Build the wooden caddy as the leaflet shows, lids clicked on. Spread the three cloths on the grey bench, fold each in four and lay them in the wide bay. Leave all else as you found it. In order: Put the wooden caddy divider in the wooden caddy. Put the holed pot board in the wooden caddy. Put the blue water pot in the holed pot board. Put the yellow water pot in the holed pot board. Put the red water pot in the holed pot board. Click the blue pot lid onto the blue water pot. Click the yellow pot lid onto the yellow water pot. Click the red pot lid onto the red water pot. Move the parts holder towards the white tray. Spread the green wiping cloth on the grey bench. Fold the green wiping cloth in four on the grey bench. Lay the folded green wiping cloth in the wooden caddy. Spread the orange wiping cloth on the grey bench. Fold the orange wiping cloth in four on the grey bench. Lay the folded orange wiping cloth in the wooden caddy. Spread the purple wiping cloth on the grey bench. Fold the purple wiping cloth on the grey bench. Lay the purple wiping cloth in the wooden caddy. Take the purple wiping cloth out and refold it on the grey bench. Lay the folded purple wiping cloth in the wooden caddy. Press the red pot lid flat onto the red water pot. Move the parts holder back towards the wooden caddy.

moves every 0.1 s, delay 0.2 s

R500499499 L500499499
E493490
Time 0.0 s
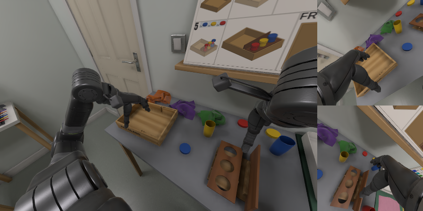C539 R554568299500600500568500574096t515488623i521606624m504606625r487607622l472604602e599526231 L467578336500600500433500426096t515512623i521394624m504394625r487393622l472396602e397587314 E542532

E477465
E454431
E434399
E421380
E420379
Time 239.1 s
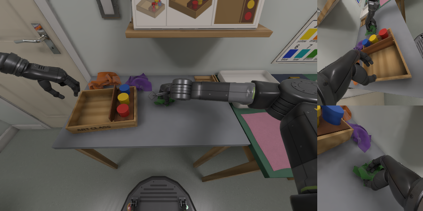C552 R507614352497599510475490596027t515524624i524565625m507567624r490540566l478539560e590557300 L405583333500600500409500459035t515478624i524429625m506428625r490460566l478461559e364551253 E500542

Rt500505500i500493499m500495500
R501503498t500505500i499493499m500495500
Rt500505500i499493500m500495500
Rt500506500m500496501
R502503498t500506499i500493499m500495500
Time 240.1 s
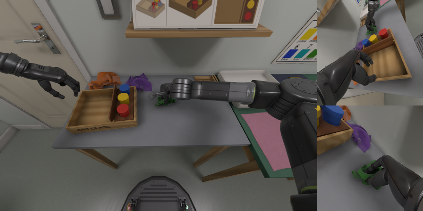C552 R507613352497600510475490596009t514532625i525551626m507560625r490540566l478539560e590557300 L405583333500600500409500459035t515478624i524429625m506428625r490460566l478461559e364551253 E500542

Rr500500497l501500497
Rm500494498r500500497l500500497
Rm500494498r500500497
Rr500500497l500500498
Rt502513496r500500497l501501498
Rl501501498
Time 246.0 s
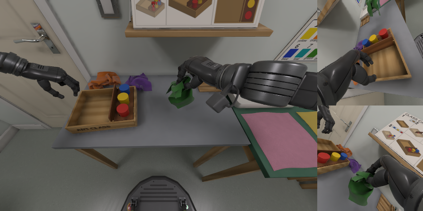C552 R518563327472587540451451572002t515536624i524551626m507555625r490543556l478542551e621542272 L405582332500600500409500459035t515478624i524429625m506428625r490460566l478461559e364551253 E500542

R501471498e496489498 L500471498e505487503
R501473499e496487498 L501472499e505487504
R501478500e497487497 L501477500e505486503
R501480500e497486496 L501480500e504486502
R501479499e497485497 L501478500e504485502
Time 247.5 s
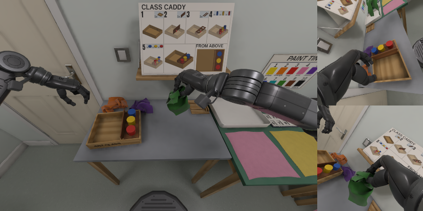C544 R518568344472587541451450571002t515536624i524551626m507555625r490543556l478542551e617561285 L405588350500600501409501459035t515478624i524429625m506428625r490460566l478461559e371569273 E500542

L501497499
hold
hold
hold
hold
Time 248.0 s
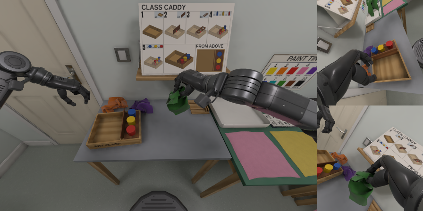C544 R518568344472587540451451572002t515536624i524551626m507555625r490543556l478542551e617561285 L405588349501600500409501459035t515478624i524429625m506428625r490460566l478461559e371570273 E500542

hold
hold
L510499498499497499500t500502500i500497500m500498500
L520500498497494497500
L530501498495490495500m500498500
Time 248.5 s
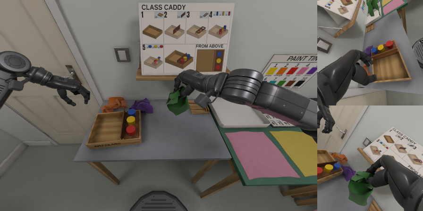C544 R518568344472587540451451572002t515536624i524551626m507555625r490543556l478542551e617561285 L405588349501600500409501459035t515478624i524429625m506428625r490460566l478461559e371570273 E500542

L536501498493488494500
L539502497493487494500
L539503497493486494500
L538503498493486493500
L537503498493487493500
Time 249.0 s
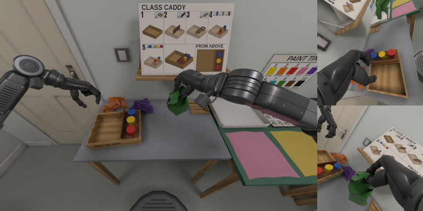C544 R518568344472587540451451572002t515536624i524551626m507555625r490543556l478542551e617561285 L420589348509599491418503443039t514480624i524426625m506426625r490460566l478461559e373573274 E500542

L536503498493487493500
L536503497493486493500e504504504
L535503497493486493500
L534502497493486493500
L533503497493487492500
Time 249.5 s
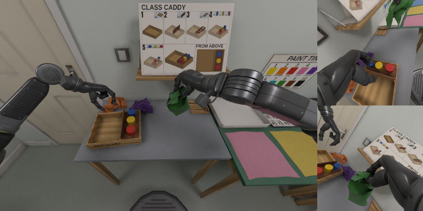C544 R518568344472587540451451572002t515536624i524551626m507555625r490543556l478542551e617561285 L439591347524595483434503425039t514480624i524426625m506426625r490460566l478461559e375577277 E500542

L532504497494488491500
L530504497495488490500
L529504497496489488500
L527504497496490487500
L526505498497490487500
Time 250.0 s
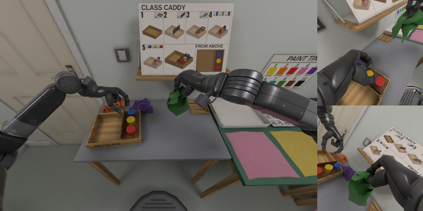C544 R518568344472587540451451572002t515536624i524551626m507555625r490543556l478542551e617561285 L455593346540589479452501412039t514480624i524426625m506426625r490460566l478461559e378581279 E500542

L526506498497489488500
L527506497496489488500
L527505497496489487500
L528505497497490487500
L529504496497489487500
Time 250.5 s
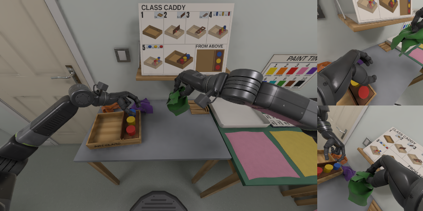C544 R518568344472587540451451572002t515536624i524551626m507555625r490543556l478542551e617561285 L472596345564575484472503404039t514480624i524426625m506426625r490460566l478461559e381589278 E500542

L531503496496490488500
L533503496497491489500
L536503496499493491500
L539502496499494492500e529525507
L540501496500494492500e533524507
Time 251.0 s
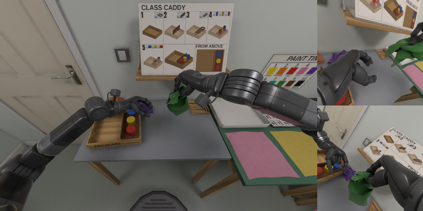C544 R518568344472587540451451572002t515536624i524551626m507555625r490543556l478542551e617561285 L488598344581558492490501401039t514480624i524426625m506426625r490460566l478461559e389600277 E500542

L533501496500495494500e530521504
L524500497500497496500
L512500498
hold
hold
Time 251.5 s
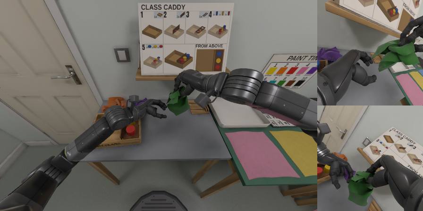C544 R518568344472587540451451572002t515536624i524551626m507555625r490543556l478542551e616561285 L505598343588548499499500400039t514480624i524426625m506426625r490460566l478461559e403611280 E500542

hold
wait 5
L500499499
L503500499
L507501500
L511502500500500499500
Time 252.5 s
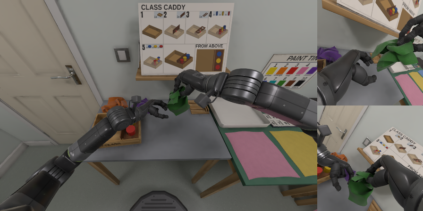C544 R518568344472587540451451572002t515536624i524551626m507555625r490543556l478542551e616561285 L507598343588548499499500400039t514480624i524426625m506426625r490460566l478461559e404611280 E500542

L514501500
L515502500
L515502500
L515503500
L514503500
